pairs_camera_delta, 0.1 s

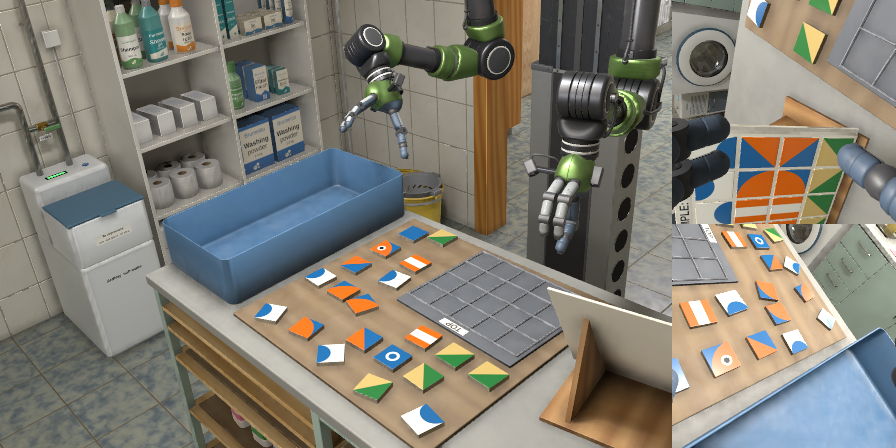R 86 -184 1551, -18 86 -48, -86 -37 -34, 126, tips 0 -75 146, 12 74 147, -12 74 147. L 355 26 1165, -32 93 -19, 44 33 83, 62, tips 0 40 139, 12 -39 140, -12 -39 140. Base. Camera 815, -10 -87 -48

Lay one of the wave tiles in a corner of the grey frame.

R: position x=-1 y=+0 z=+0 thumb thumb_x=+0 thumb_y=+0 thumb_z=+0 index index_x=+0 index_y=+0 index_z=+0 middle middle_x=+0 middle_y=+0 middle_z=+0 | L: position x=-1 y=+0 z=+0 rotation rx=+0.0 ry=+0.0 rz=-0.1 grip=+1 thumb thumb_x=+0 thumb_y=+0 thumb_z=+0 index index_x=+0 index_y=+0 index_z=+0 middle middle_x=+0 middle_y=+0 middle_z=+0 | base forward=-2 left=+1 turn_left=-0.9
